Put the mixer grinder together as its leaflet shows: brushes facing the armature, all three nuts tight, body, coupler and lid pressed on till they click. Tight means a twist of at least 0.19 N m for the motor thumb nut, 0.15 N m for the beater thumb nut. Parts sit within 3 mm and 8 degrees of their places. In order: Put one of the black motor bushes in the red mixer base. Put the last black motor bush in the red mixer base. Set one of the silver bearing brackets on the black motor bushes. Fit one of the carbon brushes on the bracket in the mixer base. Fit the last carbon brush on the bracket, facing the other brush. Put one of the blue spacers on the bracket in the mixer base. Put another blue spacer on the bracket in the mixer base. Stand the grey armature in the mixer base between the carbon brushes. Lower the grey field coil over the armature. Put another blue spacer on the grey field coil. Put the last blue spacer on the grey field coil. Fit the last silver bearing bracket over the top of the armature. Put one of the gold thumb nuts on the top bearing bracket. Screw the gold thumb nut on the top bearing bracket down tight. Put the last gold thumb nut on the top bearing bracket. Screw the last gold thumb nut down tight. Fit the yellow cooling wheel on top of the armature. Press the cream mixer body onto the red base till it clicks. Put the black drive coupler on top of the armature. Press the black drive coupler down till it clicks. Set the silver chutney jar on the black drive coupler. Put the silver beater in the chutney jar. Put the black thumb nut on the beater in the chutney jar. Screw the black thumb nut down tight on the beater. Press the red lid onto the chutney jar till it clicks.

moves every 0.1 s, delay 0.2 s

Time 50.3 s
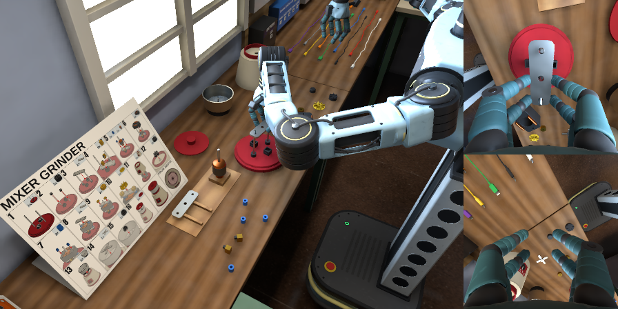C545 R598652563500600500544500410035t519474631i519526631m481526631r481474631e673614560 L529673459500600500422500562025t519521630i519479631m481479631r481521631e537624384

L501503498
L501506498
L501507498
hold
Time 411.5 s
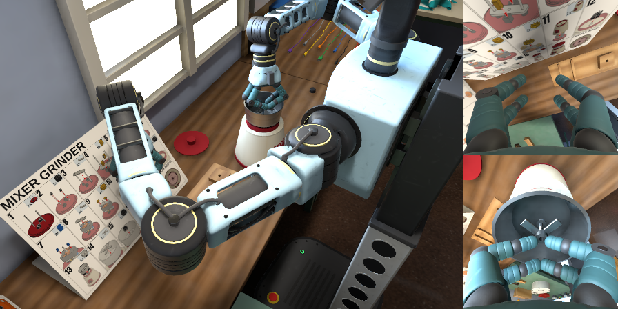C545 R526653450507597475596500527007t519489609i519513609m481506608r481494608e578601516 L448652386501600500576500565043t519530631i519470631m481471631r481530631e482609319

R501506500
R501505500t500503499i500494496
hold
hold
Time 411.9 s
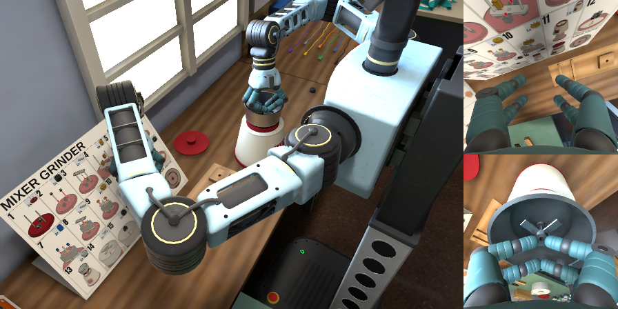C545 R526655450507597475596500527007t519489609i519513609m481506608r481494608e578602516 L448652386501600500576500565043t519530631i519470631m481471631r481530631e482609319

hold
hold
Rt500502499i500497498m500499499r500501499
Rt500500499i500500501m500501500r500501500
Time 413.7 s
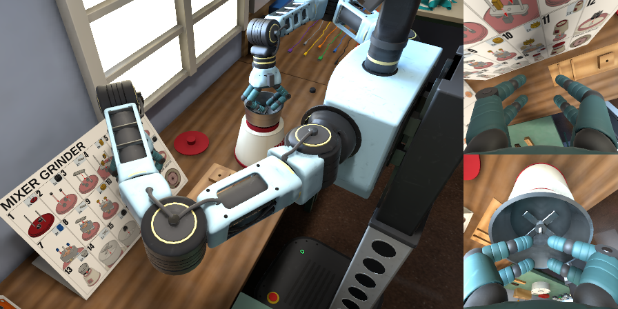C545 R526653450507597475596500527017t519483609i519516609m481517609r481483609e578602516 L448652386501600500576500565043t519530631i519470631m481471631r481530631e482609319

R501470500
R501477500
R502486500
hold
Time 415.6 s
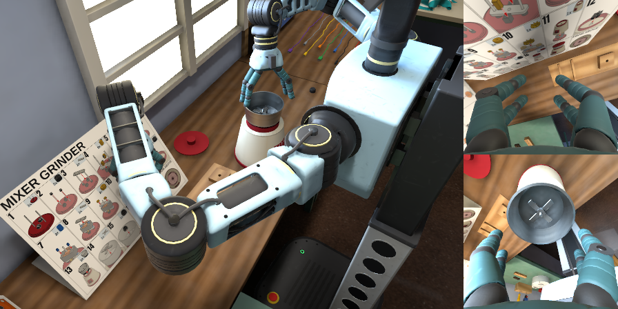C545 R526640450507597475596500527112t518434631i519565631m481565631r481435631e578596515 L448652386501600500576500565043t519530631i519470631m481471631r481530631e482609319

R515493521500492500500t500506500i500494500m500494500r500506500
R525495534499486500500t500512500i500488500m500488500r500512500e532503513
R533499546499482499500i500488500m500488500r500512500
R539503555499478499500t500511500i500489500m500489500r500511500
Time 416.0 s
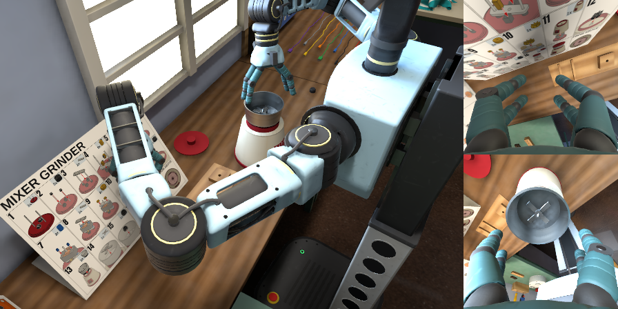C545 R528639452508597476595500531112t518435631i519565631m481565631r481435631e580596516 L448652386501600500576499565043t519530631i519470631m481471631r481530631e482609319

R542508560500476499500t500511500i500489500m500489500r500511500
R542513561500475499500t500511500i500489500m500489500r500511500
R542519561500475499500t500511500i500489500m500489500r500511500
R540526559500476499500t500511500i500489500m500489500r500511500
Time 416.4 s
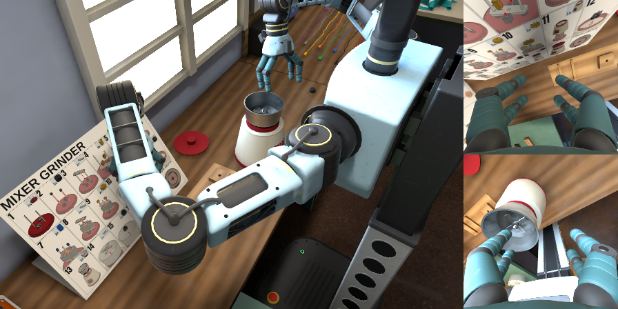C545 R538639468513596476586501550084t519450632i519551631m481551631r481449631e595599521 L448652386501600500576499565043t519530631i519470631m481471631r481530631e482609319

R540533557501477499500t500511500i500489500m500489500r500511500
R538537556501478499500t500511500i500489500m500489500r500511500
R538540555501478499500t500510500i500488500m500488500r500512500
R537541555501478499500t500505500i500495500m500495500r500505500
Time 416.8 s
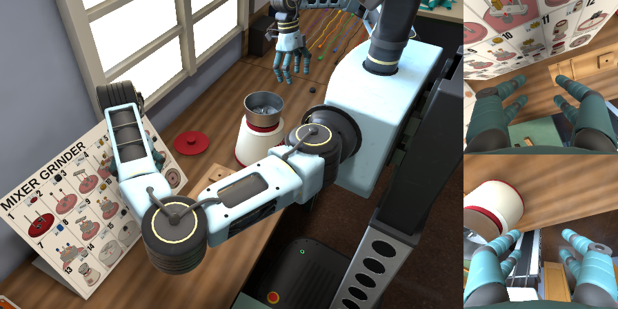C545 R551646487519596480570501571058t519464632i519538631m481538631r481462631e612605522 L448652386501600500576499565043t519530631i519470631m481471631r481530631e482609319

R537541555501477499500t500504500i500494500m500494500r500506500
R537541555501477499500t500504499i500495499m500495499r500505499
R537541555501478499500t500508498i500490498m500490498r500510498
R537541556501478499500t500500499i500498500m500499500r500501500
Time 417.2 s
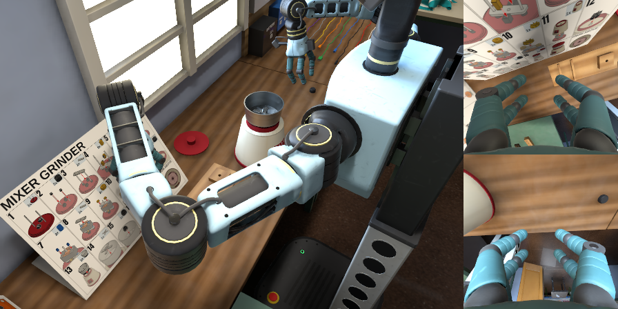C545 R562659505524596485552501586041t519473632i519529632m481529632r481471632e626609520 L448652386501600500576500565043t519530631i519470631m481471631r481530631e482609319

R537541556501478499500t500498500m500501500r500499500
R536541555501477500500t500496501
R536541555501478500500i500502500
R534538551501479500500
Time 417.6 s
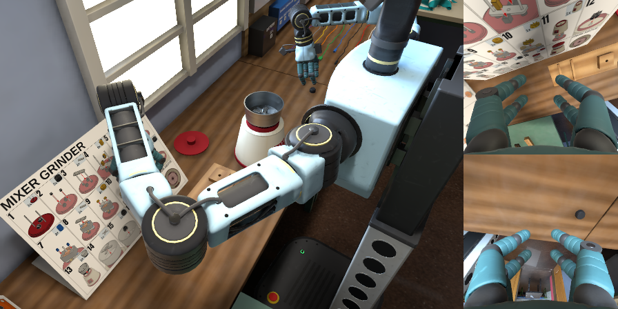C545 R573672522527596490530501595032t519476630i519524631m481524631r481476631e634611517 L448652386501600500576500565043t519530631i519470631m481471631r481530631e482609319

R530534545502482499500
R523526534502486500500
R516519524502490500500
R509510514
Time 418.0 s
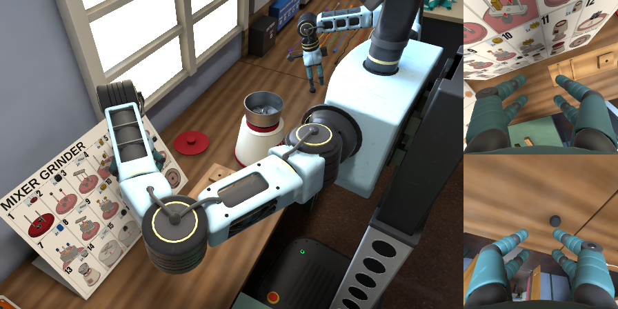C545 R584684539529596496508502600036t519474631i519526631m481526631r481474631e637612515 L448652386501600500576500565043t519530631i519470631m481471631r481530631e482609319

hold
hold
hold
R501500499
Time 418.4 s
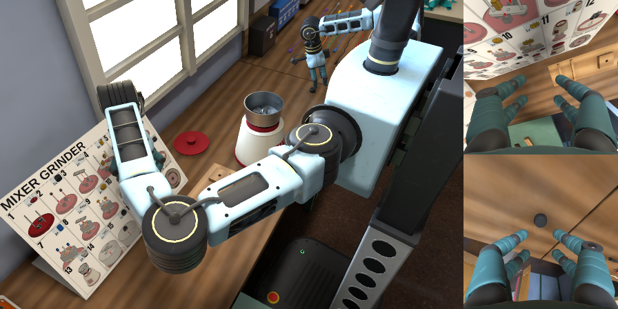C545 R588689545529596500499500600036t519474631i519526631m481526631r481474631e638612515 L448652386501600500576500565043t519530631i519470631m481471631r481530631e482609319

hold
hold
R500500499
R499500498
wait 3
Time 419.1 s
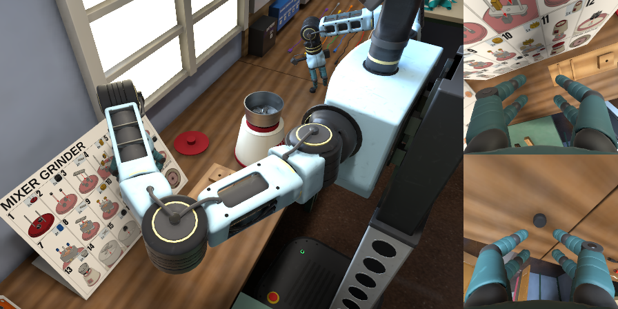C545 R588690545529596500499500600036t519474631i519526631m481526631r481474631e638612515 L448652386501600500576500565043t519530631i519470631m481471631r481530631e482609319

hold
R501501499
R501504499
R501510499
R501515499
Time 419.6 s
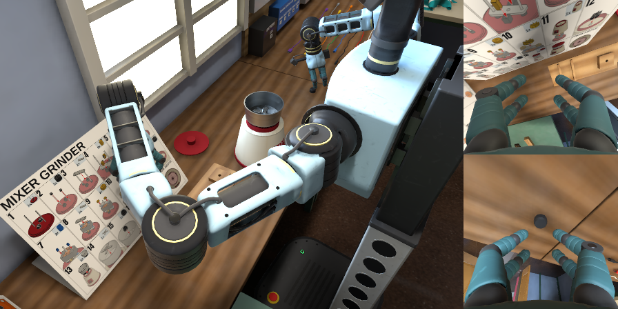C545 R588690545529596500499500600036t519474631i519526631m481526631r481474631e638612515 L448652386501600500576500565043t519530631i519470631m481471631r481530631e481609319

R501517499
R501517499
R500513500
R500509499
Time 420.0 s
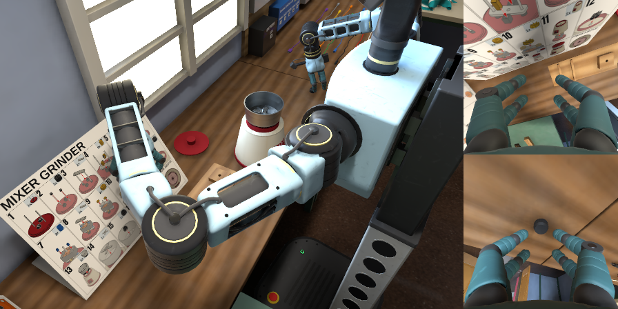C545 R588694545530596500499500600036t519474631i519526631m481526631r481474631e637613516 L448652386501600500576500565043t519530631i519470631m481471631r481530631e481609319

hold
hold
hold
Rt500506500i500494500m500494500r500506500
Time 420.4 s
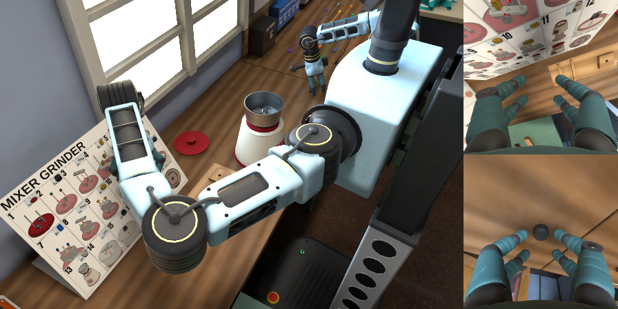C545 R588697545529596500499500600036t518474631i519526631m481526631r481474631e636614516 L448652386501600500576500565043t519530631i519470631m481471631r481530631e481609319

Rt500503500i500498500m500498500r500502500
Rt500505498i500492498m500493498r500507498
R501500500t500509497i500486496m500487496r500514496
Rt500511497i500483495m500483495r500517495
hold
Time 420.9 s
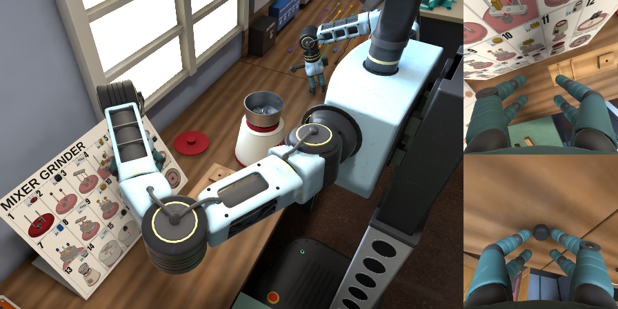C545 R588697545529596500499500600026t518479630i519521630m481521630r481479630e636614516 L448652386501600500576500565043t519530631i519470631m481471631r481530631e481609319

Rt500509498i500487496m500491497r500509497
Rt500510498m500495499
Rt500510497i500486495
Ri500485495r500503499
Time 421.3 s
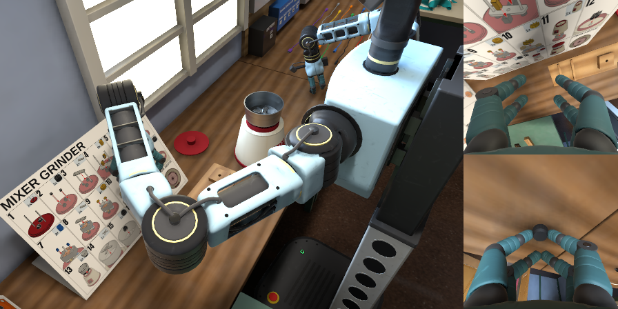C545 R588697545529596500499500600018t518482630i519517630m481507626r481493626e636614516 L448652386501600500576500565043t519530631i519470631m481471631r481530631e481609319

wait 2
R500498499
R500494499500499500500
R499487497500498500500
R496480494500497500500
R491472487500493500500
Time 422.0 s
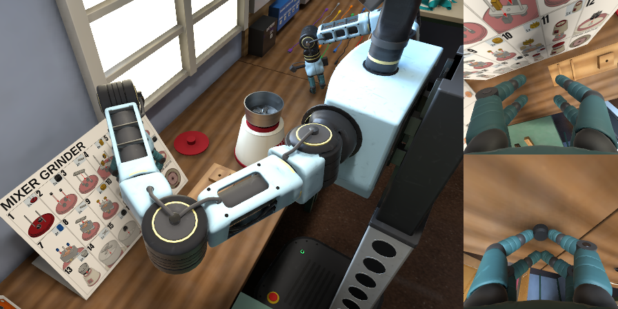C545 R588697545529596500499500600018t518483630i519517630m481507627r481493626e636614516 L448652386501600500576500565043t519530631i519470631m481471631r481530631e481609319

R484466479500489500500
R477463469500483500500
R471462461500479500500
R467463455499476499500
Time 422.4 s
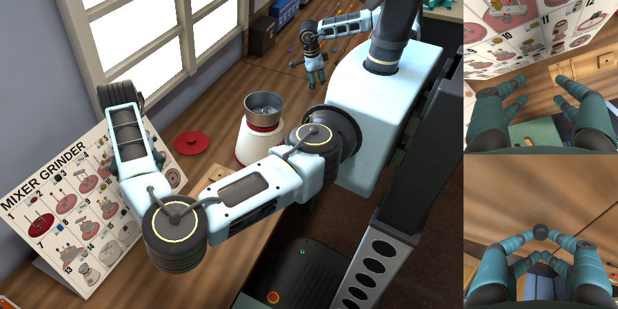C545 R585689542529596502492500600018t518483630i519517630m481507627r481493626e638612515 L448652386501600500576500565043t519530631i519470631m481471631r481530631e482609319

R465464453499475499500
R464465453499474499500
R463466452499474500500
R463466452499474500500
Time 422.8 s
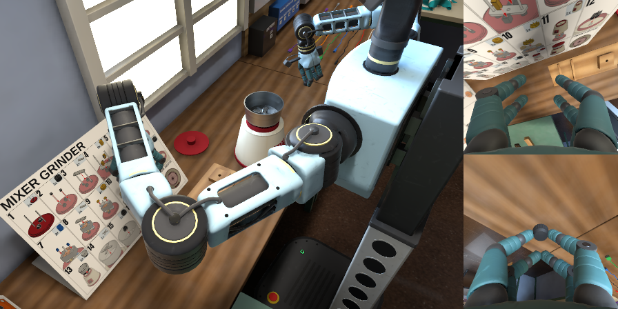C545 R575678529528596510469500595018t518483630i519517630m481507627r481493626e635612517 L448652386501600500576500565043t519530631i519470631m481471631r481530631e481609319

R463466452500474500500e457498512
R463466451500474500500e451495511
R462466451500474500500e448493510
R463466451499474500500e444486507
